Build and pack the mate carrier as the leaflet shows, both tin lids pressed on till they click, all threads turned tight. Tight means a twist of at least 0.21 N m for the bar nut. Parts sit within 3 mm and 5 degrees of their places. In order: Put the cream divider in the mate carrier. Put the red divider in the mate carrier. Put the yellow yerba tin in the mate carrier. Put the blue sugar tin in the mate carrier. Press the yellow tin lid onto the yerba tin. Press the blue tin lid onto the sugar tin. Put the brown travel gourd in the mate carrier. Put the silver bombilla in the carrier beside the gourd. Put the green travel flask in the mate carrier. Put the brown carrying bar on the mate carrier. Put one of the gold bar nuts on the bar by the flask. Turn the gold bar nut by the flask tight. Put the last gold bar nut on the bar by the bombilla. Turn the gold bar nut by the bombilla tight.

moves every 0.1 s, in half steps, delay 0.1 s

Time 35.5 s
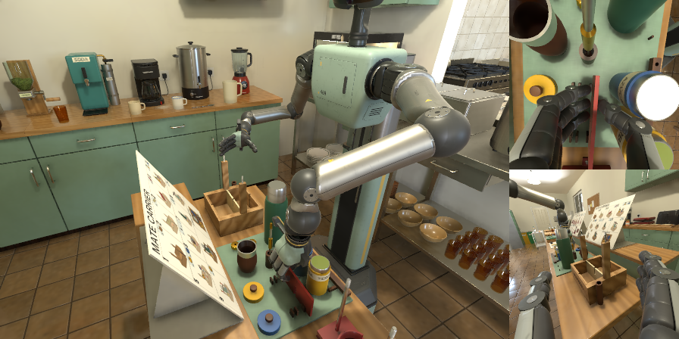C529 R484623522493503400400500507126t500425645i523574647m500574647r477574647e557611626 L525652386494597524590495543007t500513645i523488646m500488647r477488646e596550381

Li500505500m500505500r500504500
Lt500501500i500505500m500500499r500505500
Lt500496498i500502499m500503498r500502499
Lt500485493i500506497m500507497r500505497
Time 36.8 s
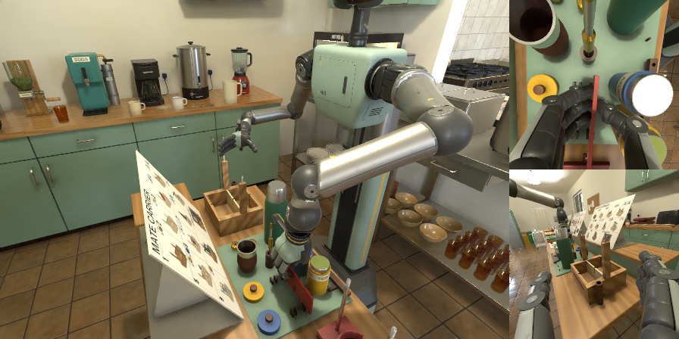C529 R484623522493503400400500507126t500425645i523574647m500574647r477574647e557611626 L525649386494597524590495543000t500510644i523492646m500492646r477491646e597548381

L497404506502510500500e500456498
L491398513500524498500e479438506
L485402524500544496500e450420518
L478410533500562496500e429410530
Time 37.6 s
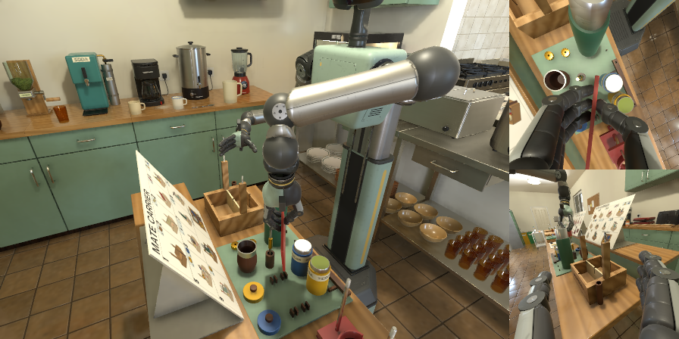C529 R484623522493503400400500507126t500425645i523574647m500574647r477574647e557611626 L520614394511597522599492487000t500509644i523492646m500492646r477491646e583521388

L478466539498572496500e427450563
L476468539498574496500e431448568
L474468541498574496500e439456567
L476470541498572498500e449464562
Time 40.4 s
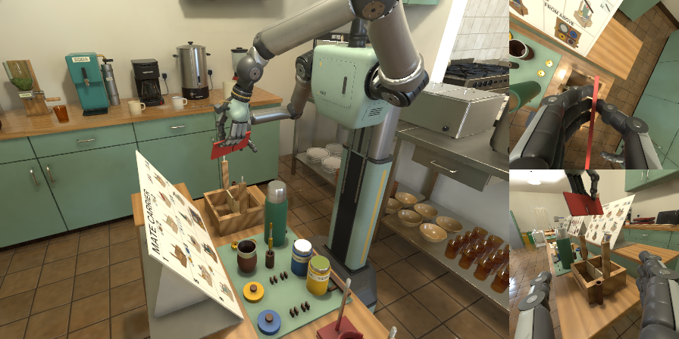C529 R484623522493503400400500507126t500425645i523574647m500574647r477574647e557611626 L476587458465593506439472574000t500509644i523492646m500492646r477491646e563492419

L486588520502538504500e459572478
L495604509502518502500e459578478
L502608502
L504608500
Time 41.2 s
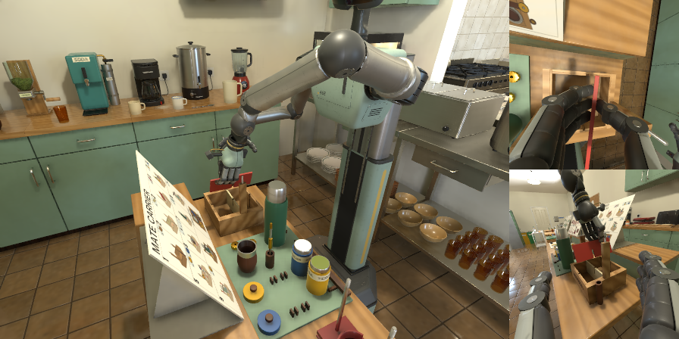C529 R484623522493503400400500507126t500425645i523574647m500574647r477574647e557611626 L473627462466593516459471586000t500509644i523492646m500492646r477491646e550518414

L504520498
hold
hold
hold
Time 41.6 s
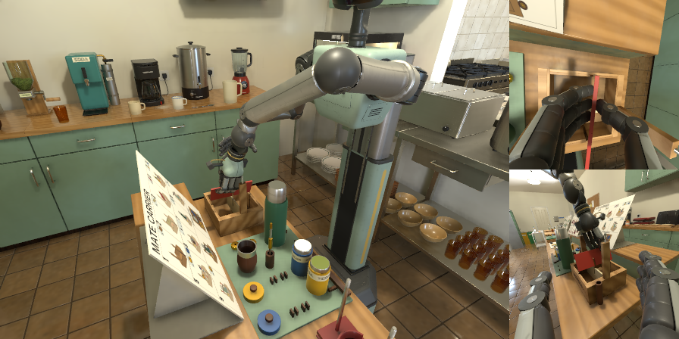C529 R484623522493503400400500507126t500425645i523574647m500574647r477574647e557611626 L473633461466593516459470586000t500509644i523492646m500492646r477491646e549525412

L502498500
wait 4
L504498498
hold
L504498498
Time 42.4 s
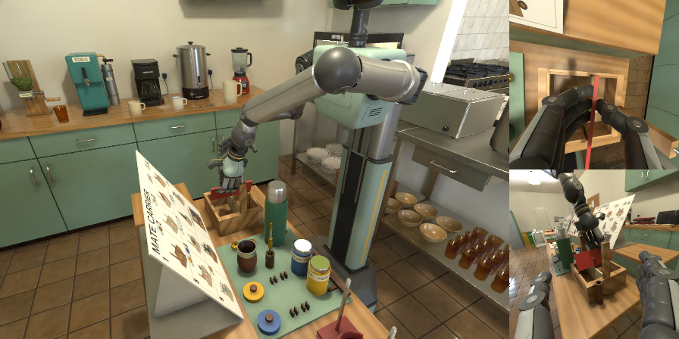C529 R484623522493503400400500507126t500425645i523574647m500574647r477574647e557611626 L473633461466593516459470586000t500509644i523492646m500492646r477491646e549525412

hold
hold
L502498500496500498500t500479489m500516493
L502498500494498497500
L500500502491496493500
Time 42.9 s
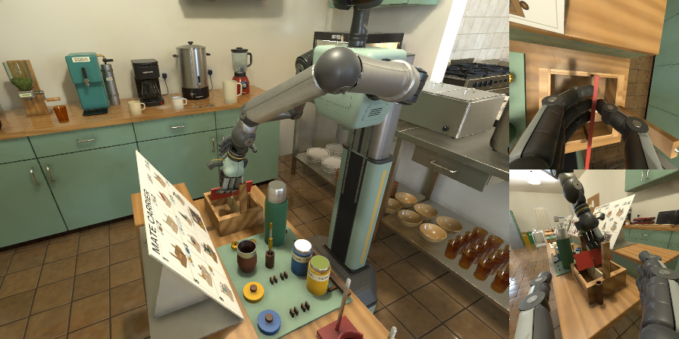C529 R484623522493503400400500507126t500425645i523574647m500574647r477574647e557611626 L473633461467593514458472587000t500509644i523492646m500492646r477491646e548524414

L500502502489496491500
L500504502489496493500
L502506500492498497500
L504504498496498498500
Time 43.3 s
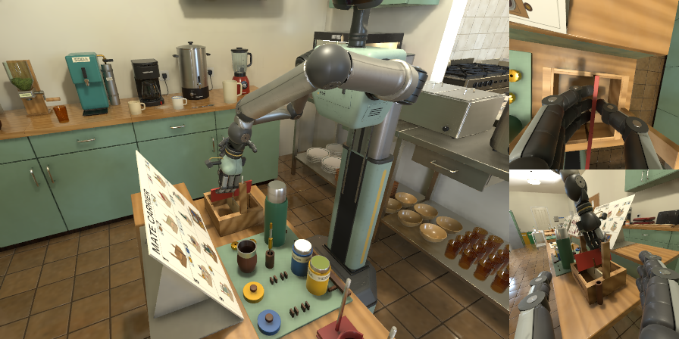C529 R484623522493503400400500507126t500425645i523574647m500574647r477574647e557611626 L473634461471596506455481587000t500509644i523492646m500492646r477491646e544523420

hold
hold
hold
hold
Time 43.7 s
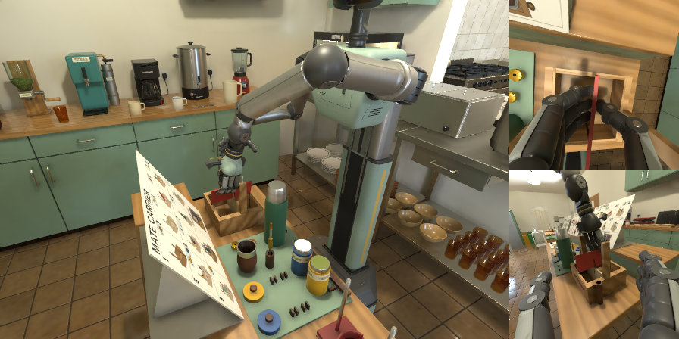C529 R484623522493503400400500507126t500425645i523574647m500574647r477574647e557611626 L473635461472596505454482587000t500509644i523492646m500492646r477491646e544524420

L502498500
L500500502498500498500
L500502502
L502502500498500500500
L502502498
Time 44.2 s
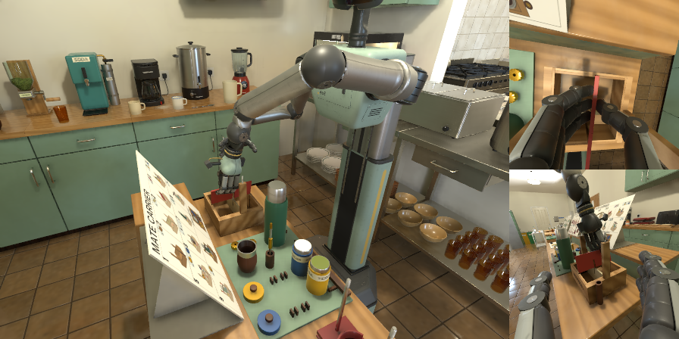C529 R484623522493503400400500507126t500425645i523574647m500574647r477574647e557611626 L473636462473596503454484587000t500509644i523492646m500492646r477491646e543524421

L504502500
L504502500
L504502498
L504500496
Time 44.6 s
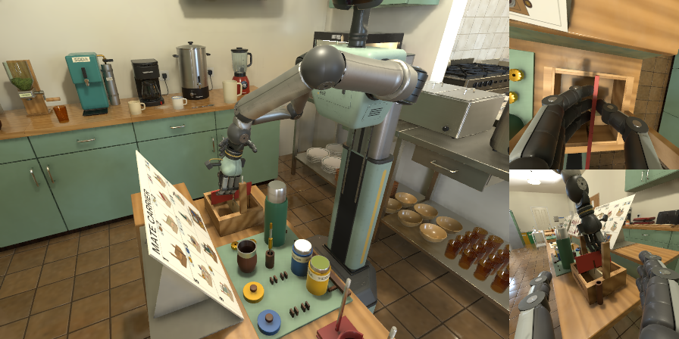C529 R484623522493503400400500507126t500425645i523574647m500574647r477574647e557611626 L473636461472596503454484587000t500509644i523492646m500492646r477491646e543524421

L504498496
L502498496498500498500
L500498500494500497500
L499498506489500495500
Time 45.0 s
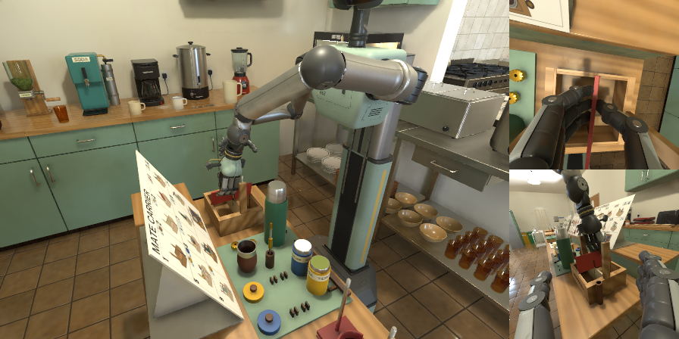C529 R484623522493503400400500507126t500425645i523574647m500574647r477574647e557611626 L473637461473596502454485587000t500509644i523492646m500492646r477491646e543524422

L501500510487500493500
L501500512485500494500
L499502510483500494500
L497502508483500492500t500480490i500511495m500516492
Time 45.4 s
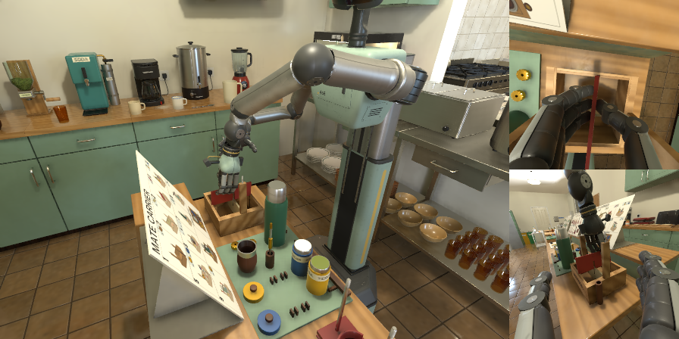C529 R484623522493503400400500507126t500425645i523574647m500574647r477574647e557611626 L472637463478597491454498589000t500509644i523492646m500492646r477491646e537524432

L497506508485500492500
L497506508489500495500
L501508506492500497500
L502508502
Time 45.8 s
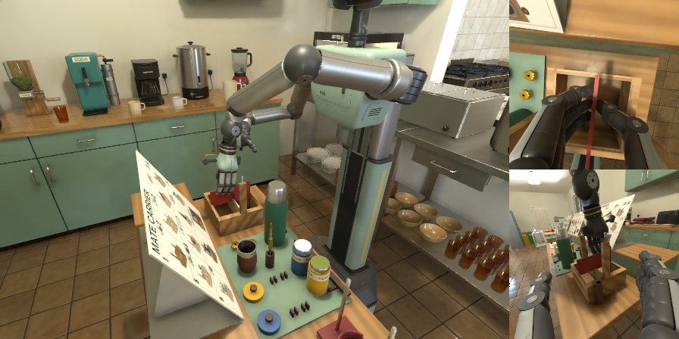C529 R484623522493503400400500507126t500425645i523574647m500574647r477574647e557611626 L471639465483597482454508588000t500510644i523492646m500492646r477491646e534525441

L504510500
L504510500
L504510500e498518496
L502510500e498520496
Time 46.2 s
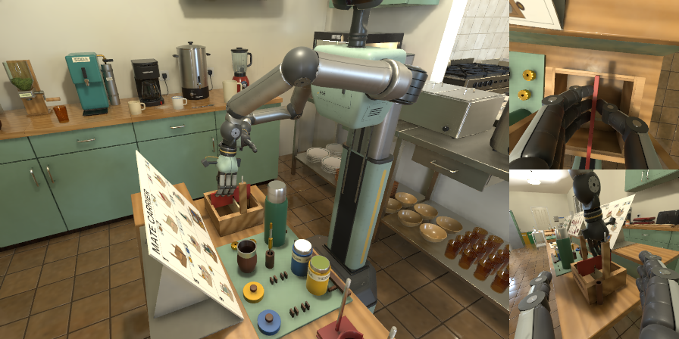C529 R484623522493503400400500507126t500425645i523574647m500574647r477574647e557611626 L471641465483597482454508588000t500510644i523492646m500492646r477491646e533528442

L502510498e498516498
L502510500e498514500
L504508500e498516498
L502504498e498512500
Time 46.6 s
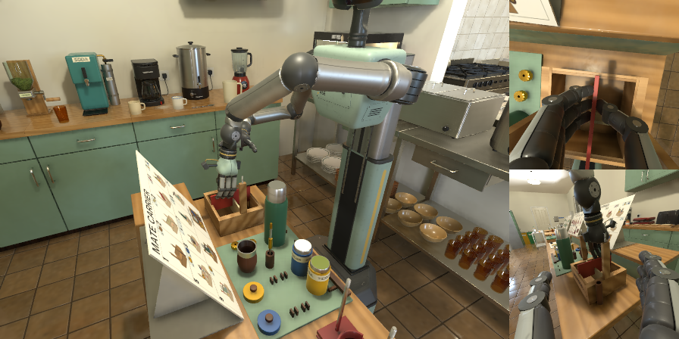C529 R484623522493503400400500507126t500425645i523574647m500574647r477574647e557611626 L471644465483597482454508588000t500510644i523492646m500492646r477491646e533531441

L500502498
hold
L502500500
L504500502
hold
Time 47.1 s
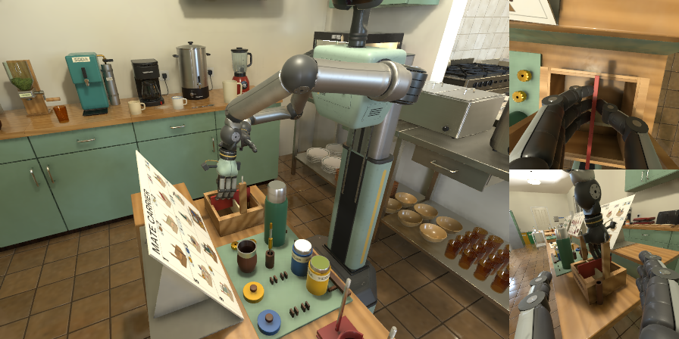C529 R484623522493503400400500507126t500425645i523574647m500574647r477574647e557611626 L471644465483597482454508588000t500510644i523492646m500492646r477491646e533531441

L504500500
L504502498
hold
L502502498
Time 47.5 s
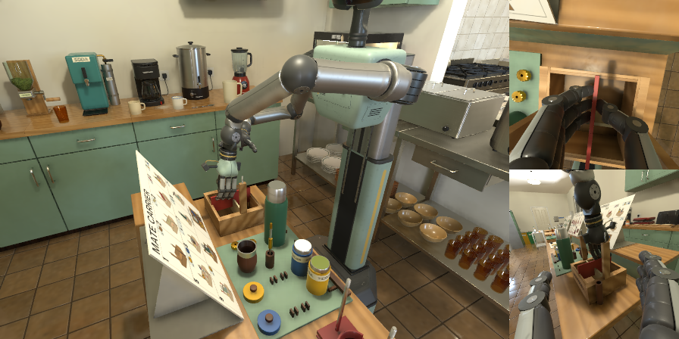C529 R484623522493503400400500507126t500425645i523574647m500574647r477574647e557611626 L471644465483597482454508588000t500510644i523492646m500492646r477492646e533532441

L502504498
L504506500
L504510500
L504514500
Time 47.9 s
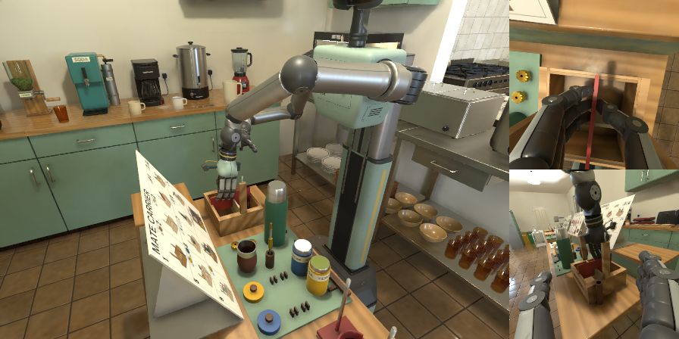C529 R484623522493503400400500507126t500425645i523574647m500574647r477574647e557611626 L471645465483597482454508588000t500510644i523492646m500492646r477492646e533532441

L504498500
Lm500517491
hold
hold
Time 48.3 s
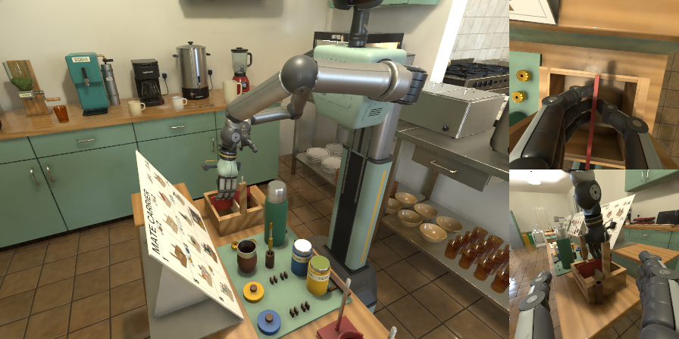C529 R484623522493503400400500507126t500425645i523574647m500574647r477574647e557611626 L471645465483597482454508588000t500510644i523492646m500492646r477492646e533532441

hold
hold
L504498500500500502500
L506496499501500506500
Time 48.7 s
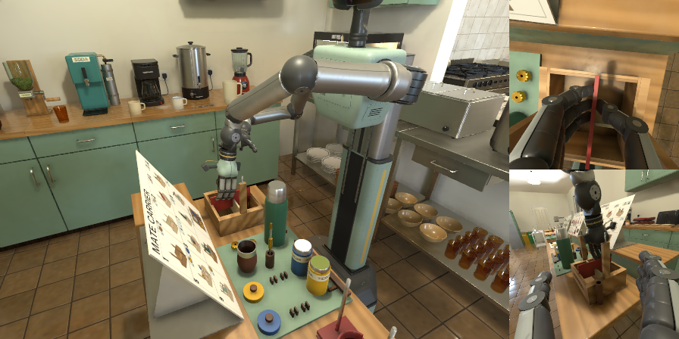C529 R484623522493503400400500507126t500425645i523574647m500574647r477574647e557611626 L471645465483597482454508588000t500510644i523492646m500492646r477492646e533532441

L506492501499500508500
hold
L504498500
L502502500
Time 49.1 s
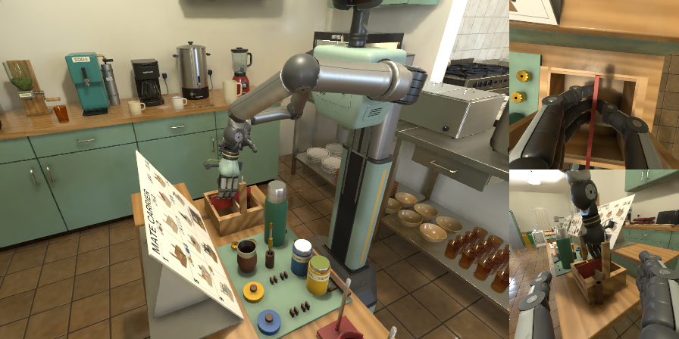C529 R484623522493503400400500507126t500425645i523574647m500574647r477574647e557611626 L472644465479596482454507588000t500510644i523492646m500492646r477492646e533531439

hold
L502500498
L502500498
hold
L504500498
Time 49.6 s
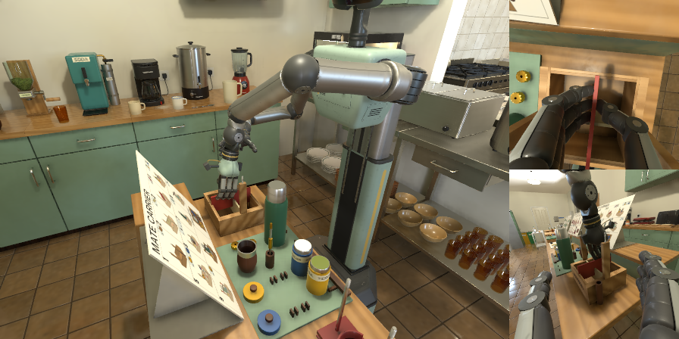C529 R484623522493503400400500507126t500425645i523574647m500574647r477574647e557611626 L472644465479596482454507588000t500510644i523492646m500492646r477492646e533531439

L504502500
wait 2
L504502502
L504506500
L504508500
L504512500
